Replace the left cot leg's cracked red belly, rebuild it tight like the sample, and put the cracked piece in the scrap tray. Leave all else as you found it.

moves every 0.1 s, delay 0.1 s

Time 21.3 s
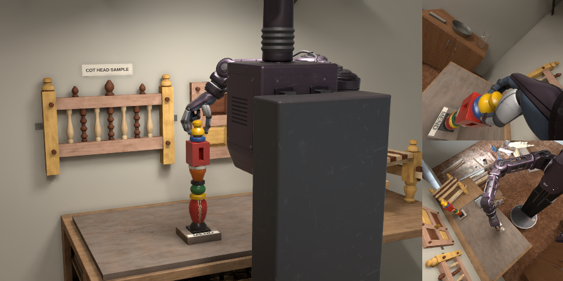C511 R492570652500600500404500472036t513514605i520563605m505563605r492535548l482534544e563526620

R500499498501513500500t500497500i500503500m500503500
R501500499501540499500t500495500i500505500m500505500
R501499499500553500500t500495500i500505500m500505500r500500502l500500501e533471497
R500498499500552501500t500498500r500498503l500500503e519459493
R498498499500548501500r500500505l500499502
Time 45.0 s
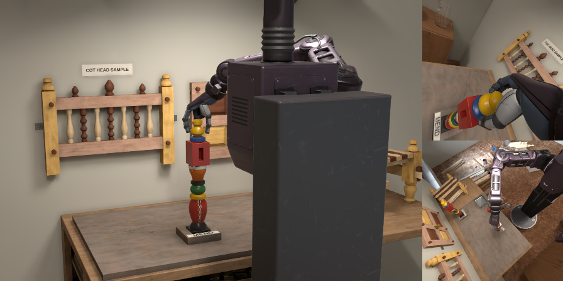C511 R492570653501600500416500555047t512509605i520568605m505568605r492535550l482534545e572508617

R500499498499552500500t500501500i500501500r500498503l501498503
R500499499500558501500
R500499500501561501500r500500502
R499499499501562500500t500504500i500496500m500496500r499501503l500501503e450492490
R499499499500562500500t500505500i500495500m500495500e445496487
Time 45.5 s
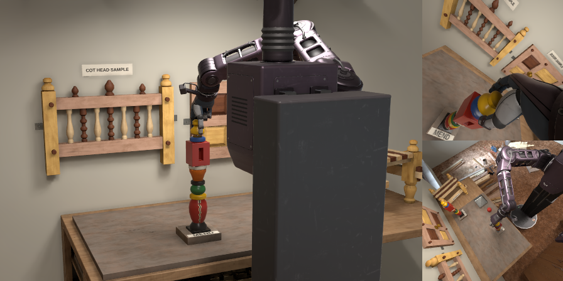C511 R493570653500600500497500600046t512510605i520568605m505568605r492533554l482532548e556503614

R500499498500560500500t500505500i500495500m500495500r500501502e443498483
R500500497500543500500t500502500i500499500m500499500
R499499497500522500500t501512498i499495499m500496498r500500499l500500499
Rt502525494i499489498m500490497r500500497l500500498
Rt503529492i499486497m500487496
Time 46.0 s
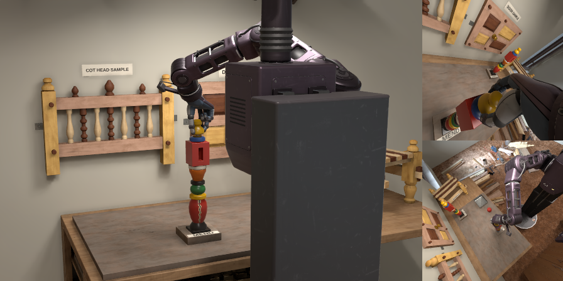C511 R492570653500600500554500584036t512515604i520564605m505563605r492534554l482533549e541503609

Rt504529492i499484497m500485496r500500498l501500498
Rt503526493m499486496r500500498l501500498
R499499498500499500500t503521495i498488498m499490498r500500498
R500499499500497500500t502517496i498492498m500493498r500500498l500500498
R500499499500488500500t502512498i498494499m501495499r500500498l500500498
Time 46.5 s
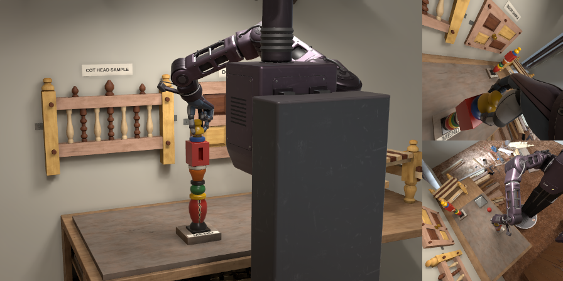C511 R493570653500600500552500585035t512515605i520563605m505562605r492534551l483533546e541503609

R500499499500468500500t501509498i499495499m501497499r500500498e525490505
R499500499500449500500t500507499i499496500m500498500r500501498l500501498
R500500498500440500500t499507499l500501499e554501514
R500499498500439500500t500510499i499494499m500496499
R499500499500439500500t500514497i500492498m500494498r499501499l500501499
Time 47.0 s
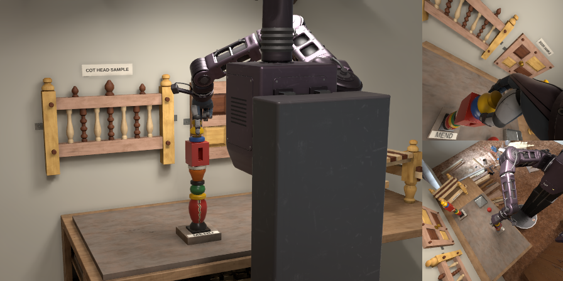C511 R493570653500600500477500597036t513514604i520564606m505563605r492535548l482534544e560502614

R498500499500441500500t500513498
R498499498500446500500e530519507
R499499498500452501500t500515497i499491499m501494499r500501499
R499499498500454501500t500516497e512527507
R499500498501454500500
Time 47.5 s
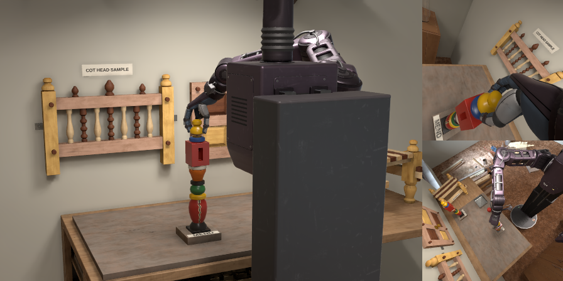C511 R492569652500600499409500542035t513515604i520563605m505562605r491536547l482535543e574513618

R499500498501452500500t500514497i499492498
R499500497501447500500t500513498i499493499m500495499
R499499497500446500500t500509499i499495499m500496499
R499499496500463500500t500503500i500498500m500499500
R499500497500490500500t500499500i500501500m500501500e492501499
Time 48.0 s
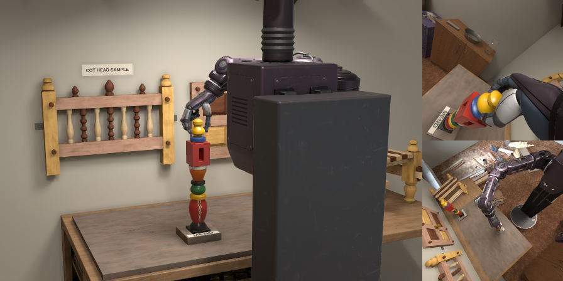C511 R492569652500600499406500465036t512514605i520563605m505562605r491536547l482535543e563527620

R500500498501522499500t500497500i500503500m500503500
R502499500501545499500t500496500i500505500m500505500
R501498499501553501500t501496500i500505500m500506500r500500503l500499501e529467496
R499498498501551501500t500498500m500504500r500499503l500498505
R498499498500548501500r500498506l500499504e498453489
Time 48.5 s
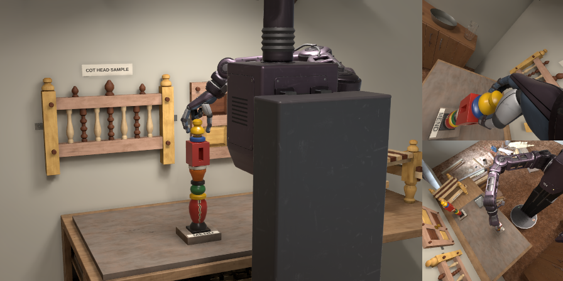C511 R493569653501600501404501527047t513509605i520569605m505569605r491535549l482534545e573515619

R498500499499546501500
R499499499499546501500r500501503l501500501e484470490
R500500499499550500500t500501500r500500502l501500501e482490496
R500499500500556500500l500500501
R500499500501560500500l500500501
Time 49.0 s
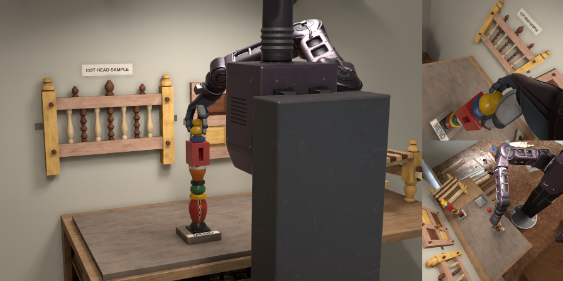C511 R493570653500600499454501589047t512509605i520569605m505569605r492534554l482533548e565503615

R499498499501562500500t500502500i499497500m500497500r500500501l500500502
R499499498501563500500t500505500i499495500m500495500r500500501e447499488
R500500497500562500500i500495500m500495500e444502485
R500499497500544500500t500501500i500498500m500498500
R499499497500519500500t501509499i500496500m500496499r500500499l501500499
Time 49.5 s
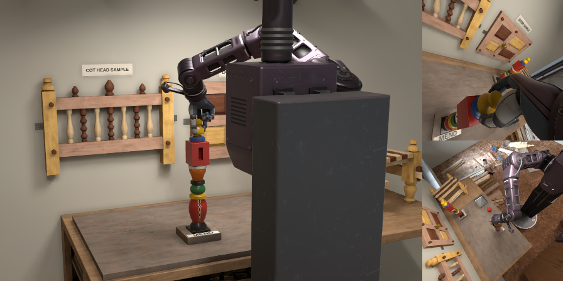C511 R493569653500600500548500588039t512512605i520565605m505564605r492534556l482533550e542502610

R500500499500487500500t502522495i499490498m500491497r500500497l500500498
R501500499500460500500t503533489i499484496m500485494l501500498e531489506
R501500498499444500500t502530490i499485496m500486495l501500498e549495512
R500499498499439499500t502529491i498484496m499484495r500500498l501500498e556509516
R499499499500438500500t501525493i498486497m499487497r500500498l500500498
